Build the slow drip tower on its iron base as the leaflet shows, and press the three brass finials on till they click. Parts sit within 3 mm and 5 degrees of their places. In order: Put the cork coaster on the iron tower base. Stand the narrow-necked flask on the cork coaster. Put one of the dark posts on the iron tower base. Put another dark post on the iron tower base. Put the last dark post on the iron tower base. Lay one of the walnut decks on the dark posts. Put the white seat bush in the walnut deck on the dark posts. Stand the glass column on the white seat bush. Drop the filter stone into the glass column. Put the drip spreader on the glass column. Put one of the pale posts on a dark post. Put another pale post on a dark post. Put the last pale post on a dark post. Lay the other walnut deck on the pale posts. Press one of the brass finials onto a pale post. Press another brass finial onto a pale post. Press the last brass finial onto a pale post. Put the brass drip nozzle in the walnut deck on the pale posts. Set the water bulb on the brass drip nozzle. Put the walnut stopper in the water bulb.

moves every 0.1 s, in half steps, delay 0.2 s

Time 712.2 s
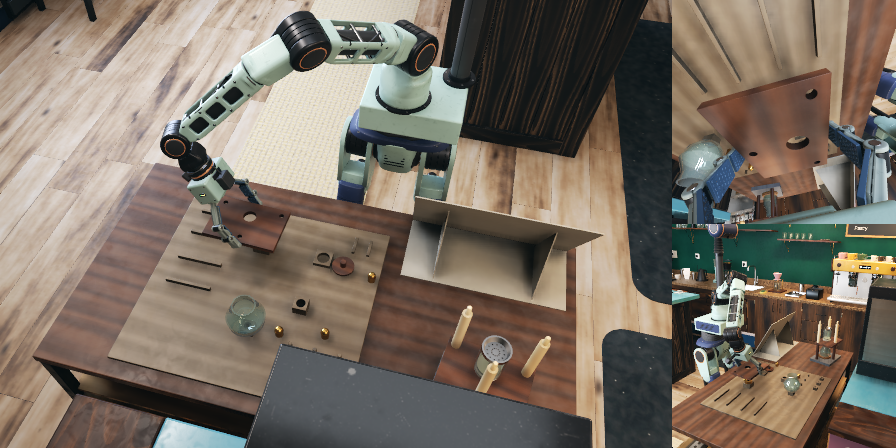C551 R456776474547587483530502595125e492665507

R570442442498502499500
R576440441500504500500
R577442439e563458491
R574448440501502498500e557466491
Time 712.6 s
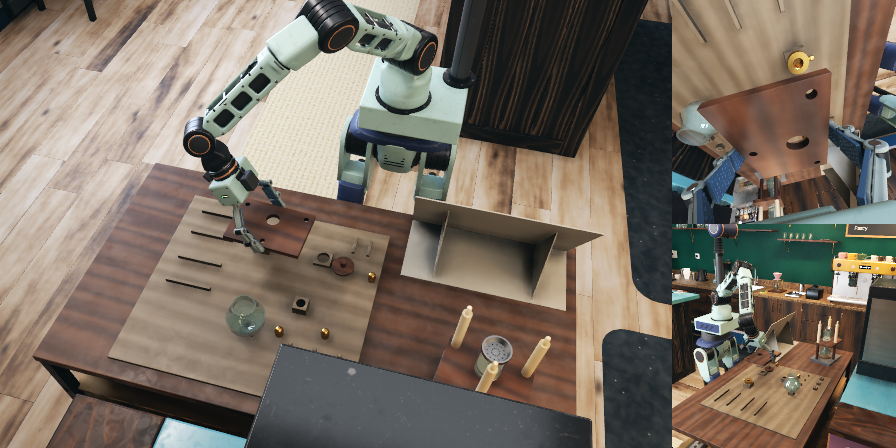C551 R473762461547586482533502595125e505653505

R574450440500502497500e554468496
R575450438498502499500
R577452439498502499500
R581454437498504499500
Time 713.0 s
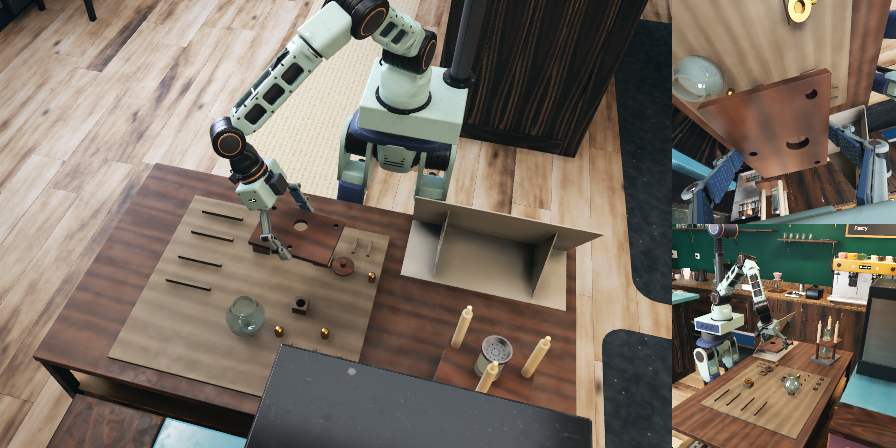C551 R489751448547586482534501594125e518646504

R581458437
R579460436500502500500
R580462434498502499500
R582464433498502499500
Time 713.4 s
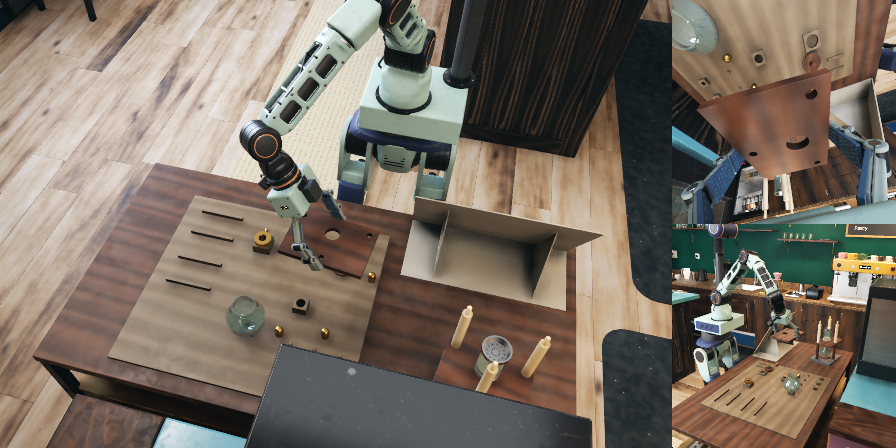C551 R507742434547586481536501593125e528641504

R583468434498504499500
R583472434
R583474434497502500500
R583478434
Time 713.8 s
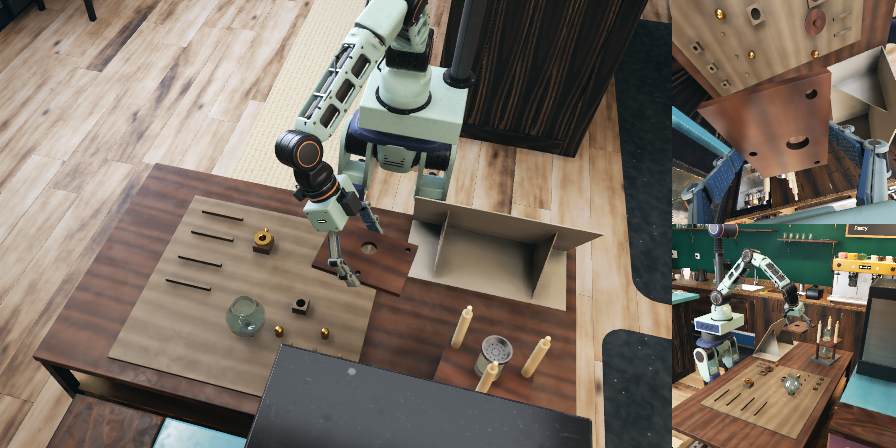C551 R526735419547586480538501592125e536641502

R586482433498504499500
R587482432
R584484432
R586484431497504500500
